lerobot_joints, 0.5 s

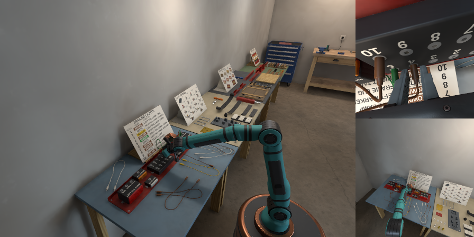R joints 18 12 101 -30 25 39, 853 -298 880, 60 -40 -69, 56 83 1, 20. Base. Camera 760 895 1859, -3 -87 -49, -100 4 -1
{"j1.pos": 17.5, "j2.pos": 11.8, "j3.pos": 101.3, "j4.pos": -29.6, "j5.pos": 24.6, "j6.pos": 39.4, "grip.pos": 18, "forward.pos": 0.0, "left.pos": 0.0, "turn_left.pos": 0.0}

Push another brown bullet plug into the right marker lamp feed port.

{"j1.pos": 17.6, "j2.pos": 5.8, "j3.pos": 99.4, "j4.pos": -15.1, "j5.pos": 39.3, "j6.pos": 26.4, "grip.pos": 18, "forward.pos": 0.0, "left.pos": 0.0, "turn_left.pos": 0.0}
